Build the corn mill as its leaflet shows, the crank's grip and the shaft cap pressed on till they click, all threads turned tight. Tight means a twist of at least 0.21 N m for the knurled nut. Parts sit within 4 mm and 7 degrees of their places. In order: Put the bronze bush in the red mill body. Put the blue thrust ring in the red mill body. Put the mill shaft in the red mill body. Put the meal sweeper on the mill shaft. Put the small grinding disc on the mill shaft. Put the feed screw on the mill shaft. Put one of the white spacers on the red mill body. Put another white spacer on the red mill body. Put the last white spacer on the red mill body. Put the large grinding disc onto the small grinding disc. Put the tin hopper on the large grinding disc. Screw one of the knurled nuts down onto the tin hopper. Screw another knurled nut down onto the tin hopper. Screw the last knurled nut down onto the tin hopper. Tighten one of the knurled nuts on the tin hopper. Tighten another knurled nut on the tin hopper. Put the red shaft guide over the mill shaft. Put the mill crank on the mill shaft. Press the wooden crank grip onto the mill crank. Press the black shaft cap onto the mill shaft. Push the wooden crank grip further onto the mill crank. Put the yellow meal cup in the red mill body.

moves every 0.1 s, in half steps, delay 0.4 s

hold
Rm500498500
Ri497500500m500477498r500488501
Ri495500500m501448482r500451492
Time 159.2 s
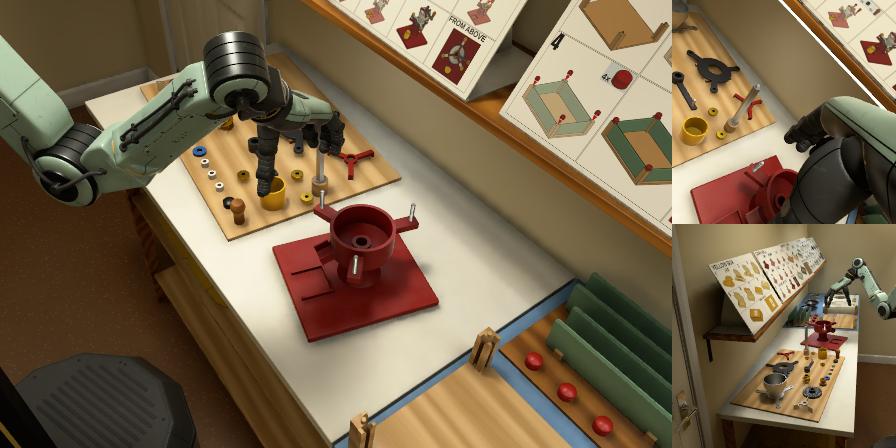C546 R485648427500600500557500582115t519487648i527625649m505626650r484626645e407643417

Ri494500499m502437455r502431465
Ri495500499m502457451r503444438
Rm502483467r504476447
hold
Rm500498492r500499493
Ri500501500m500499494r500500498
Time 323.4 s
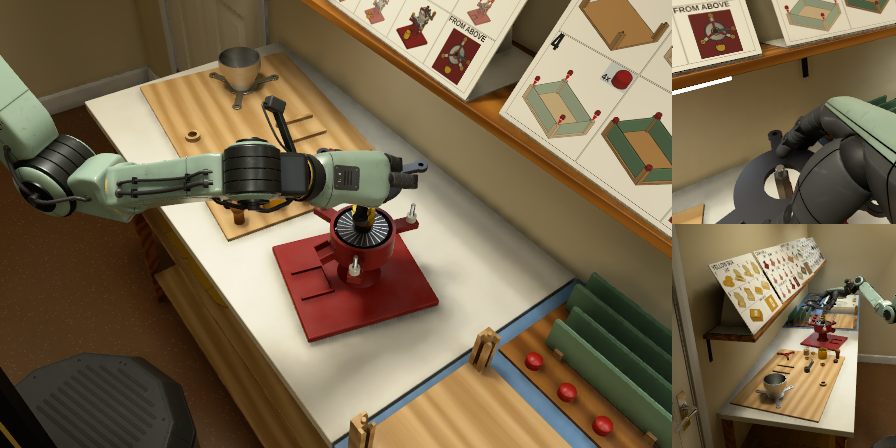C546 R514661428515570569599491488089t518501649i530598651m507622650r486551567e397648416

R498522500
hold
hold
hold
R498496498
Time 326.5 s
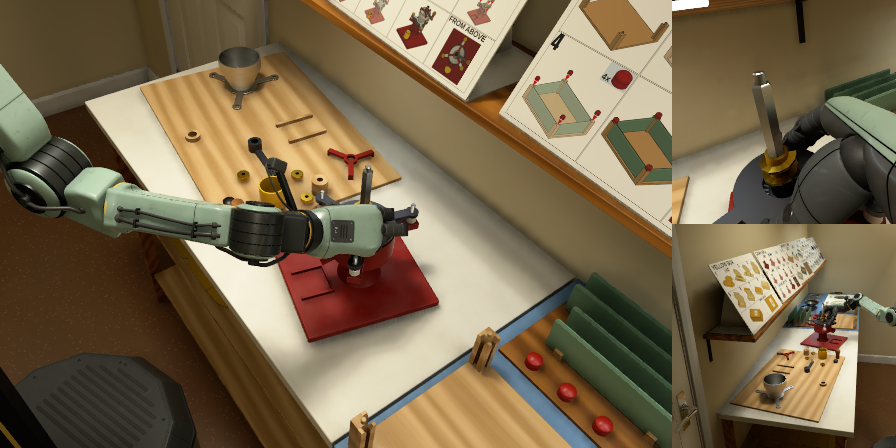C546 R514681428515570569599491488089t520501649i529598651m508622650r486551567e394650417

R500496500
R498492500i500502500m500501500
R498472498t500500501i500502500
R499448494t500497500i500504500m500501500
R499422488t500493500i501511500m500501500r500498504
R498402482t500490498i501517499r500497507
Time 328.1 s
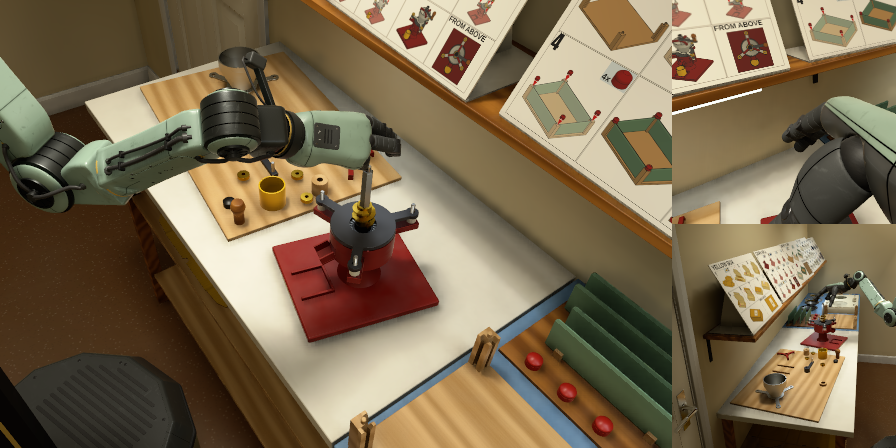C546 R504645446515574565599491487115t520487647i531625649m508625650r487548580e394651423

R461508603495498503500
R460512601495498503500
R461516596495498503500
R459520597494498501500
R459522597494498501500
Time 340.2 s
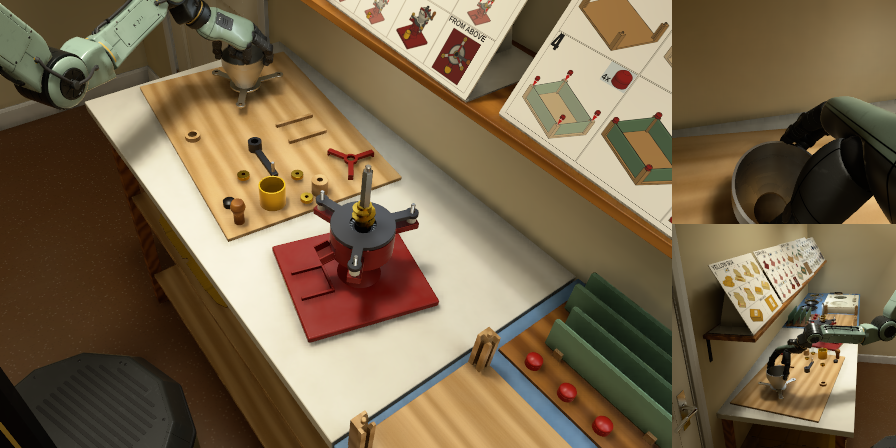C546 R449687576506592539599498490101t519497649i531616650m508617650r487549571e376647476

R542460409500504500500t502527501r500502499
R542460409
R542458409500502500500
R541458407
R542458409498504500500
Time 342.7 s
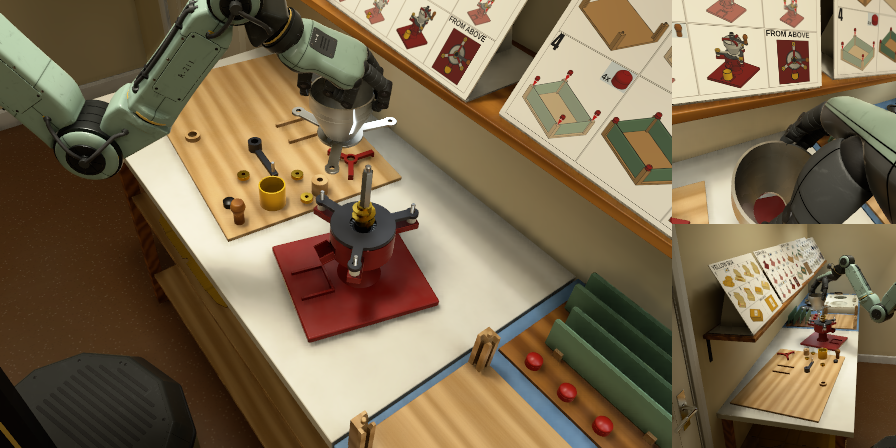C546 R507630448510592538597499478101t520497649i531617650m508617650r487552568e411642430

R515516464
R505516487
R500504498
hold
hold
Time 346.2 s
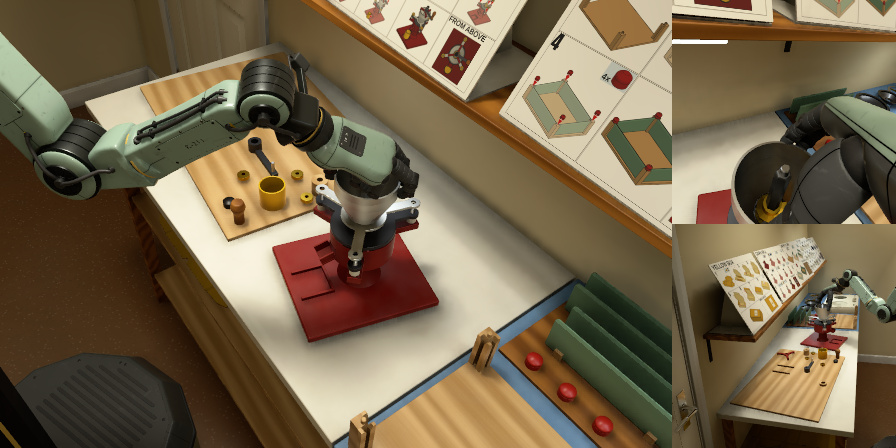C546 R515657428510592537597499476101t520497649i530616650m508617650r487552568e404645423

R498508498
R500508500
R500508500
R498508500t500526501m501486500
R498506500
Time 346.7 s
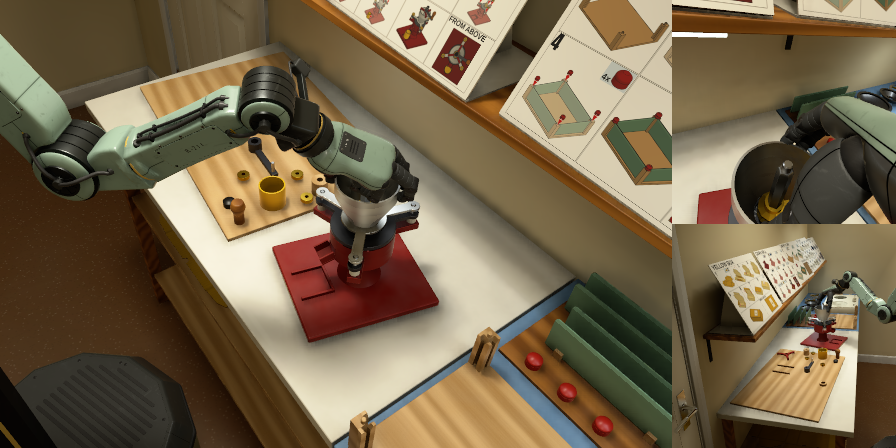C546 R515660428510592538597499476101t520497649i530616650m508617650r487552568e403646423

hold
hold
R500502500t500513501i499493501m500493500
R500500500t501500500i499500500m500499500
Rt500500501i500501500m500501500
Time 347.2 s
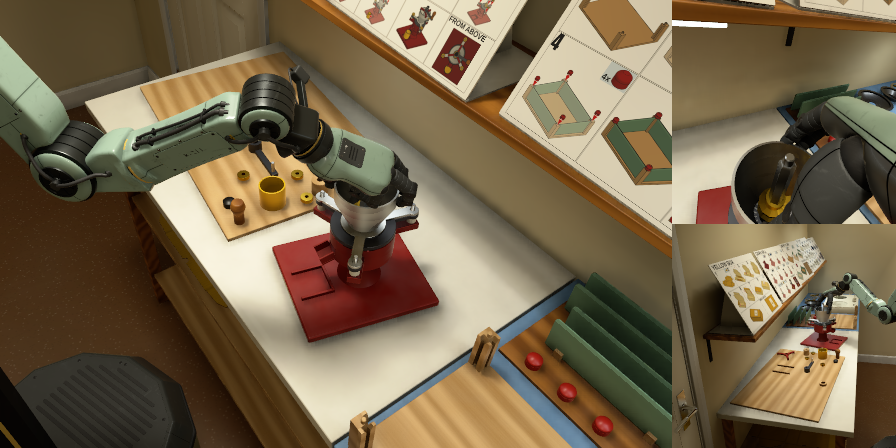C546 R515662428510592538597499476101t520497649i530616650m508617650r487552568e402647423

R500498500t500500501i500501500
R500496500t500501500i500501500m500501500
R500492500t500501500m500501500
R498472502t500496500i500504500m500505500r500500501
R496448509500498500500t500492498i500506499m500508500r500498505
R482438532498488500500t500494499m500506500r500497508
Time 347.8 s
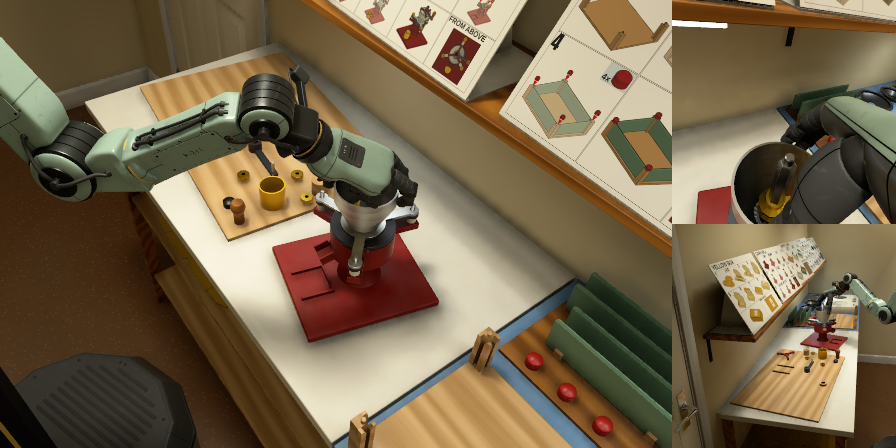C546 R515661428510592538597499476106t520494649i530619650m508619650r487552568e402646423

R466442560498478500500m500502500r500497508
R454460581498472500500r500499506
R450480591498470502500
R449498595498468502500r500500502
R449510595498468502500i500501500
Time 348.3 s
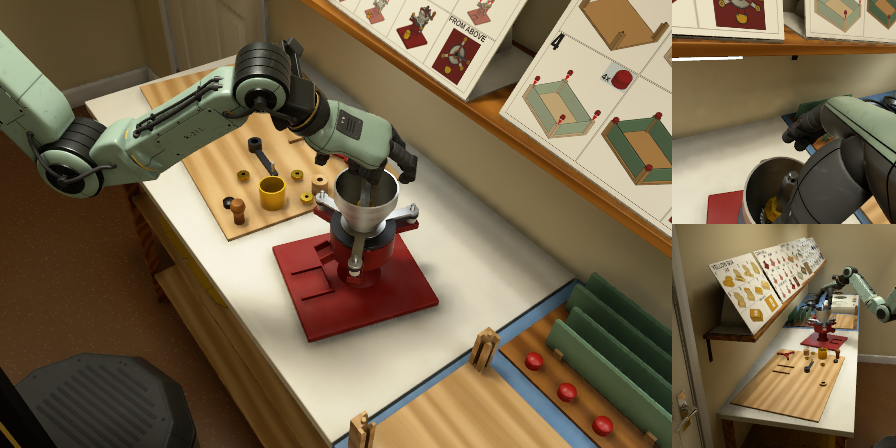C546 R510647437507593537599498487115t519486647i530625649m508626650r487548577e405645425

R449520595500468502500
R448528593500468500500
R450532591500470500500
R449536589498470502500
R451540588498470500500
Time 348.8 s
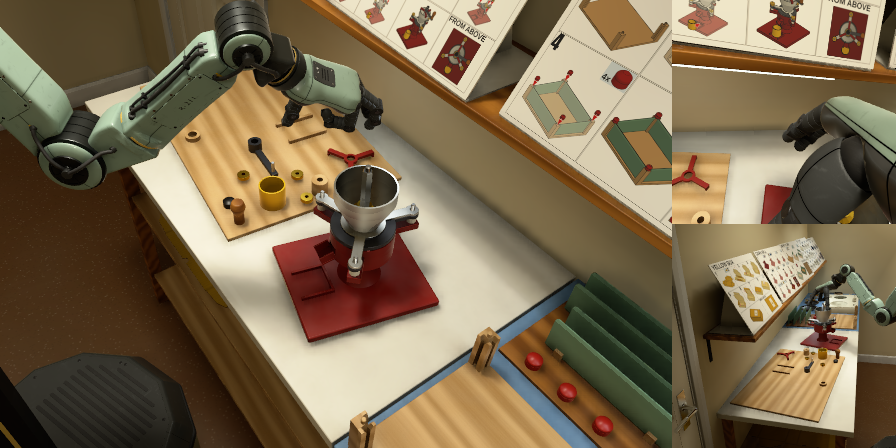C546 R497648461496593536599499513115t519487647i530626649m508626650r487548579e400648432

R453544588500470500500
R453544586500472500500
R453546584500472500500
R453546586500472500500
R453548586500472500500
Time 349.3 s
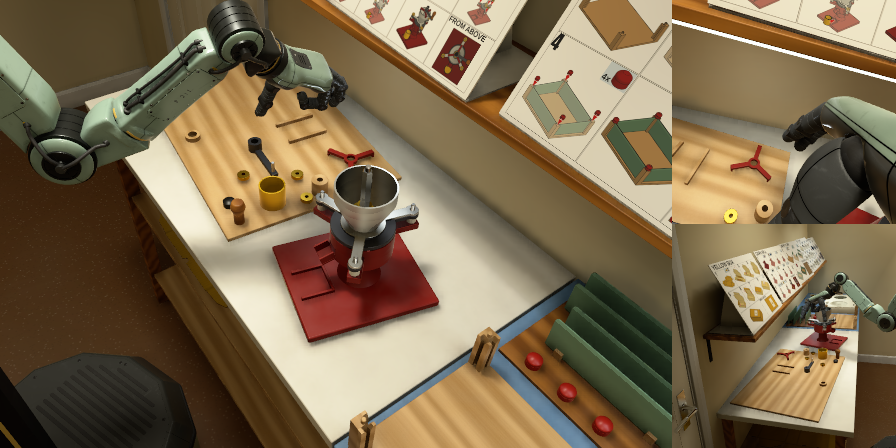C546 R482660488486594531590500544115t519487647i530626649m508626650r487548579e393651439

R453548584500472498500
R453548584500472498500
R453546584500474500500
R453546586500474500500
R455546585500472498500
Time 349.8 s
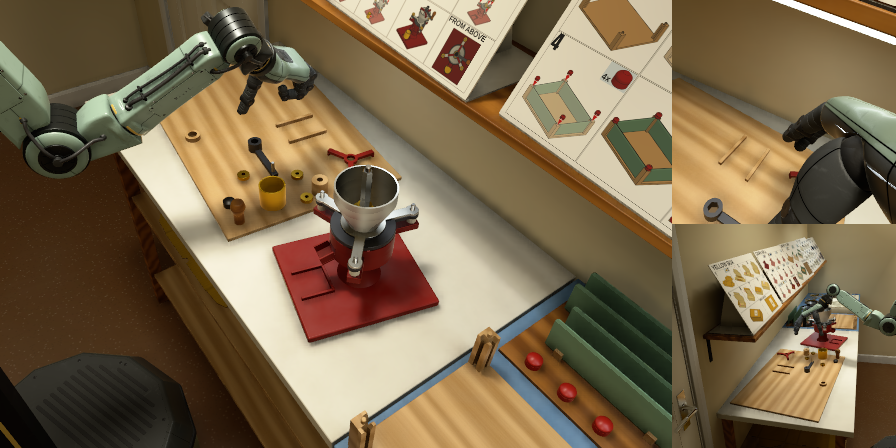C546 R468673512479595524575500567115t519487647i530626649m508626650r487548579e387653445

R456544581502474498500
R465536565502480498500
R475526544500486500500
R487512523502492500500
R497502507502498500500
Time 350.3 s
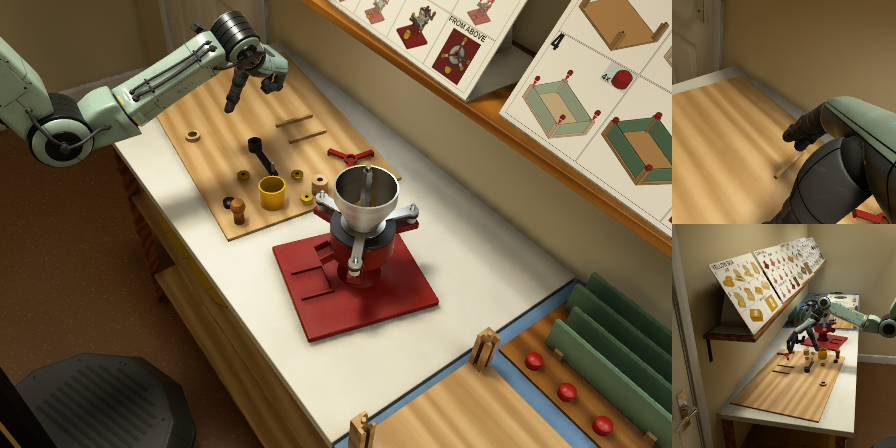C546 R456685533474595517557500582115t519487647i530626649m508626650r487548579e386652452

hold
hold
hold
hold
R500496500
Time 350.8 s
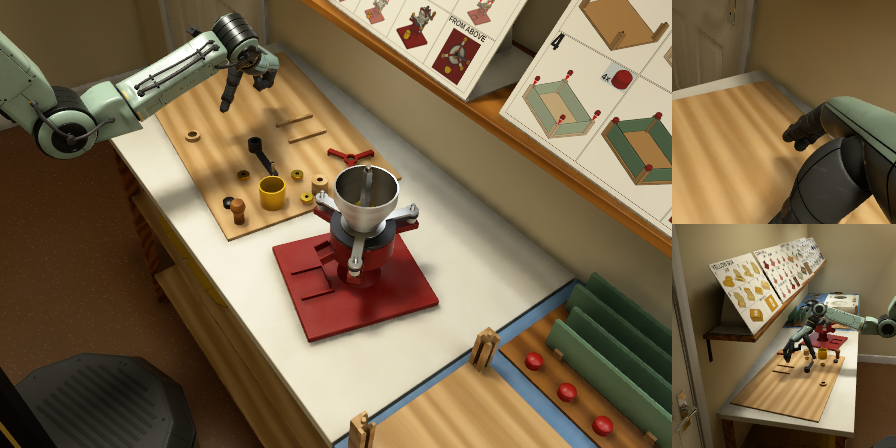C546 R452688539473595516551500586115t519487647i530626649m508626650r487548579e386651454

R500482500e500482500
R500466500e500464500
R500460500e500458500
R500466500e500464500
R500480500e500478500
hold
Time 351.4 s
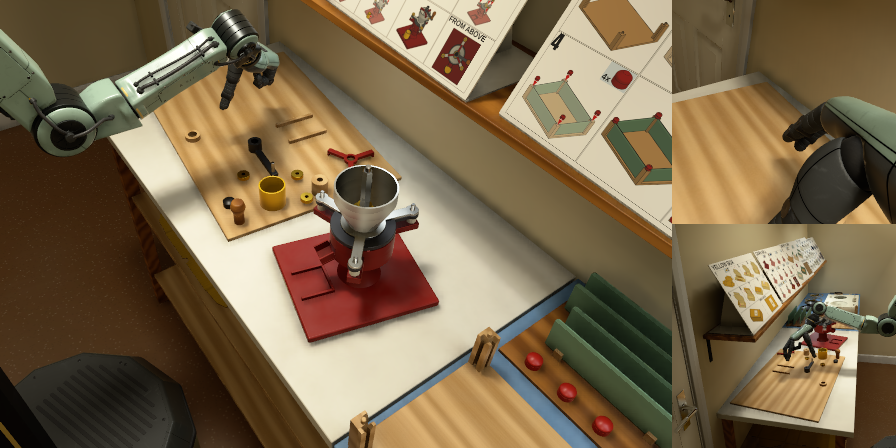C546 R453684539473595516551500586115t519487647i530626649m508626650r487548579e386647454

hold
hold
hold
hold
B500500503
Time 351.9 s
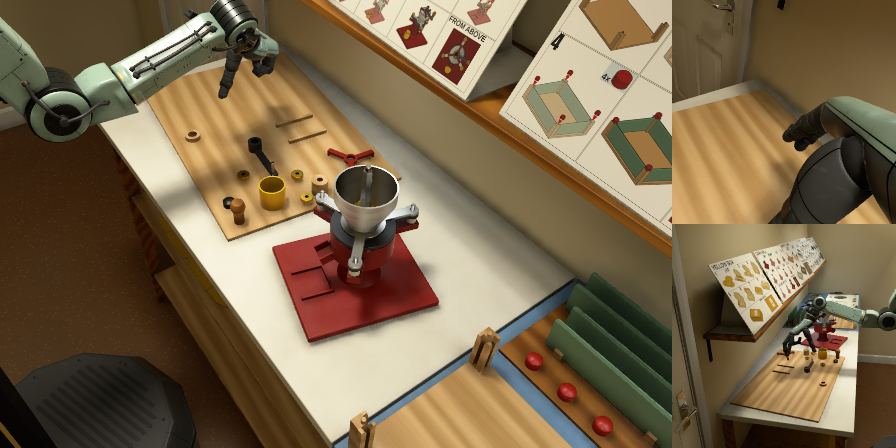C546 R453680539473595516551500586115t520487647i530626649m508626650r487548579e386642454

B500500509
B500500515
B500500521
R498500500 B500500527
B500500533
R498500500 B500500538
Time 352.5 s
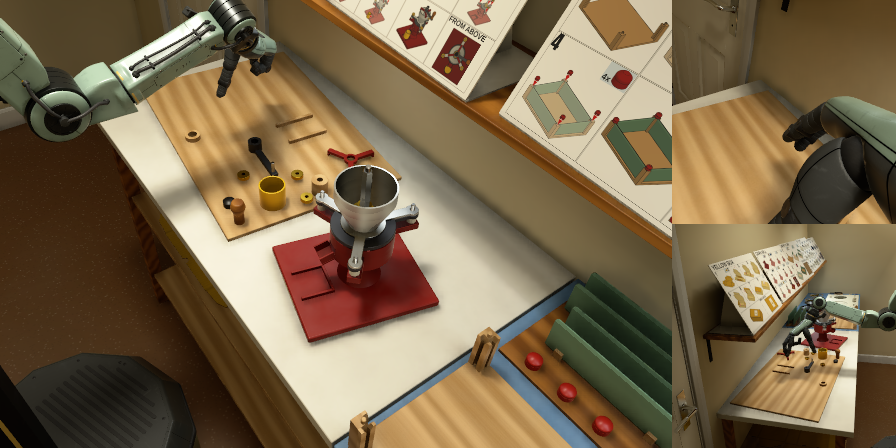C546 R449679542473595515548500588115t519487647i530626649m508626650r487548579e385642455

B500500542
B500500546
B500500551
R498500502 B500500555
B500500559
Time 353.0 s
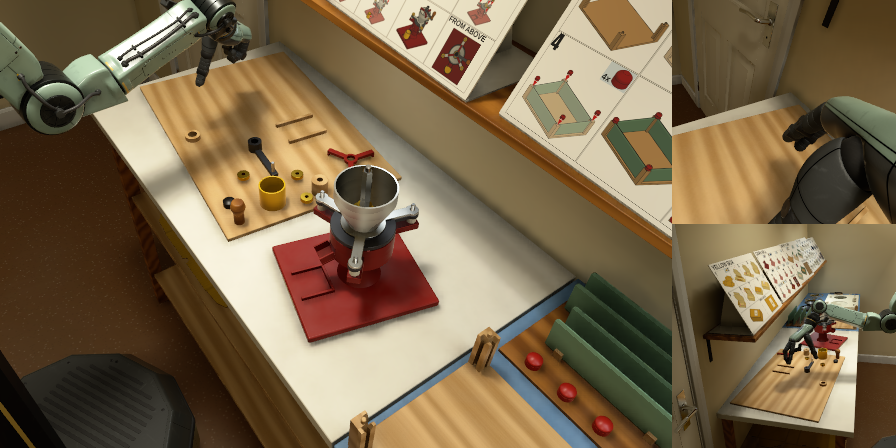C546 R432679554471595511537500593115t519487647i530626649m508626650r487548579e380643461

B500500562
B500500563
B500500565
B500500567
B500500568
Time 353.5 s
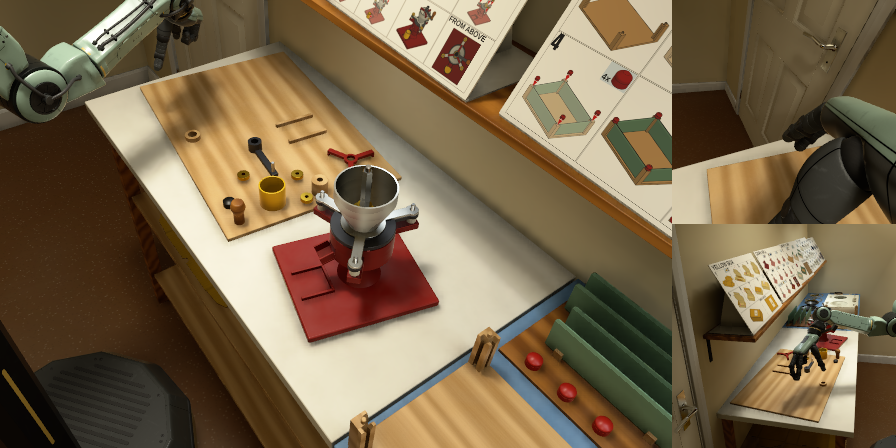C546 R399680571469595505516500599115t519487647i530626649m508626650r487548579e369642468

B500500567
B500500567
B500500567
B500500565
B500500562
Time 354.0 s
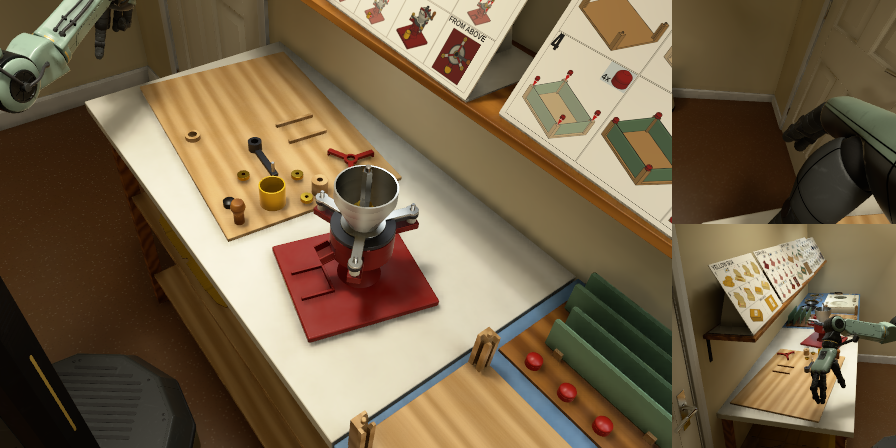C546 R357680581469595497490500599115t519487647i530626649m508626650r487548579e355642473

B500500560
B500500557
B500500554
B500500550
B500500545
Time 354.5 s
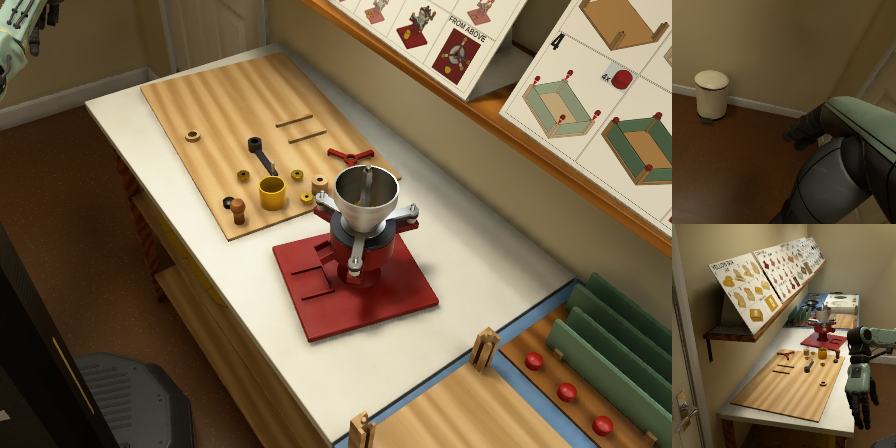C546 R312680579471595488463500593115t520487647i530626649m508626650r487548579e340642475

B500500540
R502498500 B500500535
B500500530
R502500500 B500500525
B500500519
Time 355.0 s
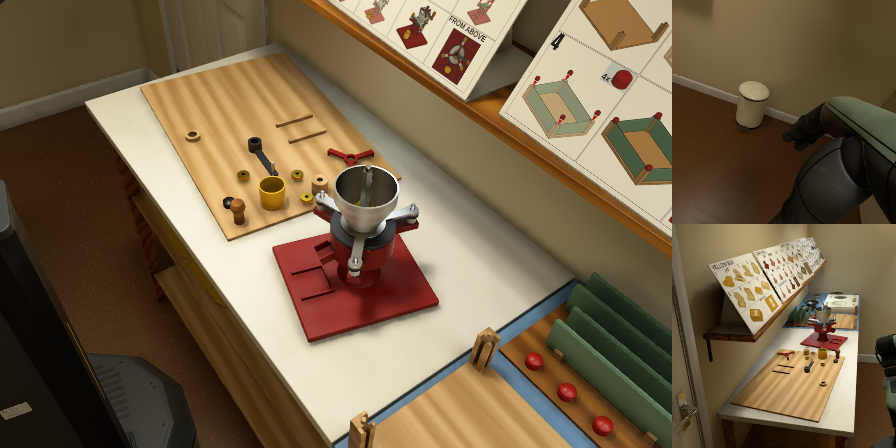C546 R286680572474595484448500586115t520487647i530626649m508626650r487548579e329642473

B500500512
R502500502 B500500506
B497500502
B491500500
B482500499
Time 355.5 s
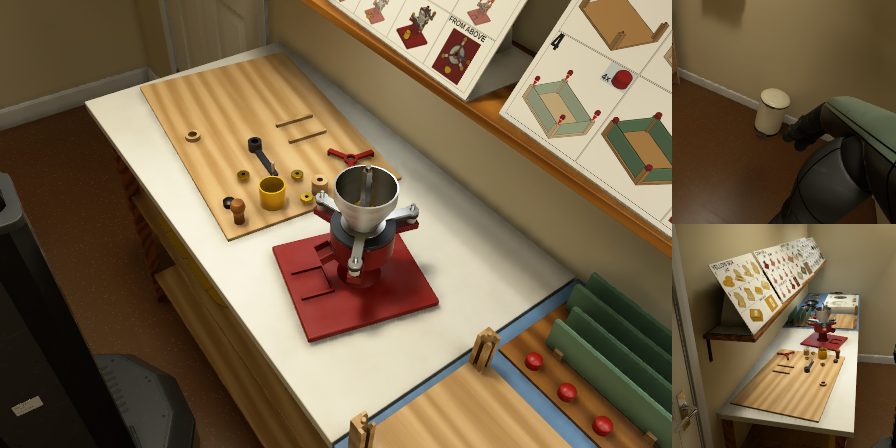C546 R273679566475595482441500581115t520487647i530626649m508626650r487548579e324643472

B472500500
B463500500
B456500500
B450500500
B445500500
